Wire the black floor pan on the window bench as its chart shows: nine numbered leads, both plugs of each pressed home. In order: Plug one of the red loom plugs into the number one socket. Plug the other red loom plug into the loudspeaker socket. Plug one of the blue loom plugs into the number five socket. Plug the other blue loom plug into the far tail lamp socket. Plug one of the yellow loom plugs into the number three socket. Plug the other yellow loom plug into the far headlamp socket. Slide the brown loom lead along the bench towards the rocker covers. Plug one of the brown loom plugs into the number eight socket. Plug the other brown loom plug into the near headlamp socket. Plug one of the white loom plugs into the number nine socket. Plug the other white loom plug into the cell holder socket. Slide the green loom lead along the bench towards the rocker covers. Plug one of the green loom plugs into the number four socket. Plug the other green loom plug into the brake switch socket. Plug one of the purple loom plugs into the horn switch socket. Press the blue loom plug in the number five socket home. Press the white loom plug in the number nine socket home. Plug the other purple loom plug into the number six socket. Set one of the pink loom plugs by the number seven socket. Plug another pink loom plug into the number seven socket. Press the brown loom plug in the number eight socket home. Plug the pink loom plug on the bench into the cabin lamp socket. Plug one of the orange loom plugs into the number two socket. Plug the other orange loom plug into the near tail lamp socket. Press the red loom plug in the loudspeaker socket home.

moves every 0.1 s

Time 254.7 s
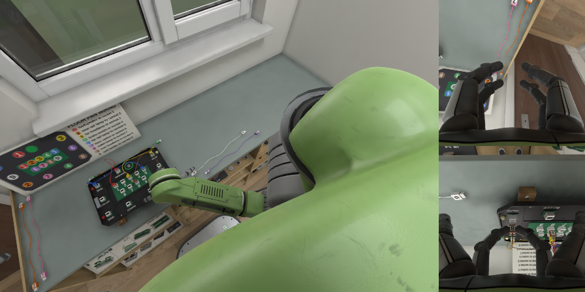C560 R448668308473589537421501439126t518398629i518603628m482513646r482489646e541626274 L342645239460587530440501420030t518523647i518477646m482477647r482523647e436623216

hold
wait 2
R501500499499500500500
R501501499
R501501499499501500500
R501502500499501500500
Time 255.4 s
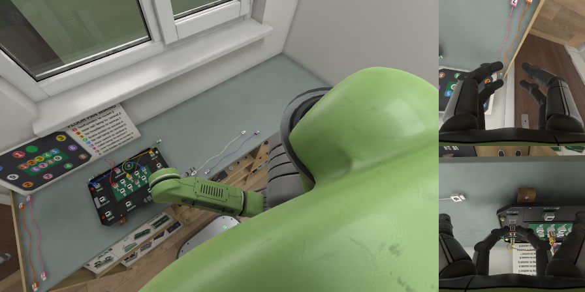C560 R448669308473590535420500440126t518398629i518603628m482513646r482489646e540626274 L342645239460587530440501420030t518523647i518477646m482477647r482523647e436623216

R500503500
R501504500
R501504499
R501504499
hold
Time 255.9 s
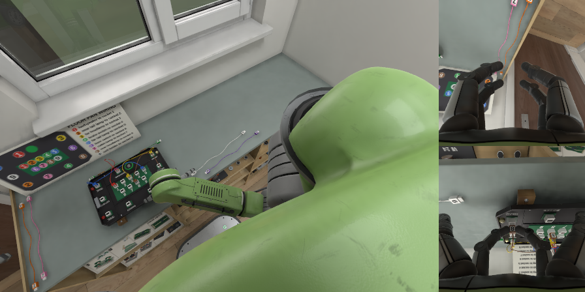C560 R448670308473590535420500440126t518398629i518603628m482513646r482489645e540626274 L342645239460587530440501420030t518523647i518477646m482477647r482523647e436623217

hold
hold
R501503501
R501504501
R501505500
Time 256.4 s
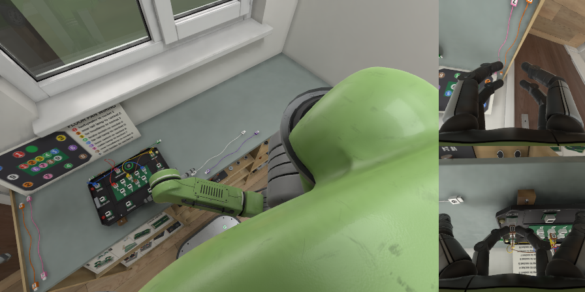C560 R448670308473589535420500440126t518398629i518603628m482512646r482489645e540626274 L342645239460587530440501420030t518523647i518477646m482477647r482523647e436623217

R501505500
R501505500
hold
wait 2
Rm500504500r500496500
Rm500507500r500493500
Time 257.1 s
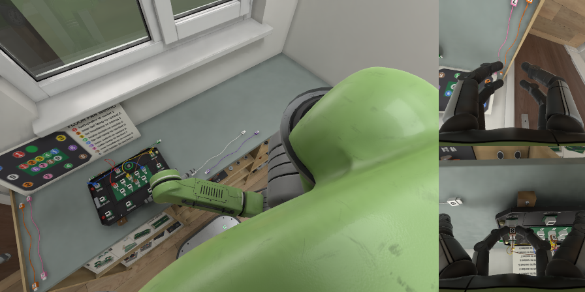C560 R448671308473590535420500440126t518398629i518603628m482513646r482488645e540627274 L342645239460587530440501420030t518523647i518477646m482477647r482523647e436623217

Rm500509499r500491499
Rm500506500r500494500
Rm500500501r500500501
Rm500497501r500504502
Rm500496501
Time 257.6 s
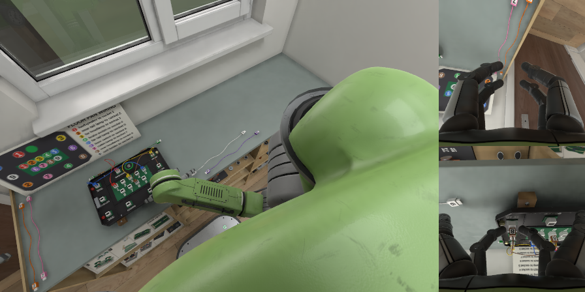C560 R448672308473590535420500440126t518398629i518603628m482519646r482482646e540627274 L342645239460587530440501420030t518523647i518477646m482477647r482523647e436623216

hold
hold
Rt500501501
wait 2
R501497500
R500494501
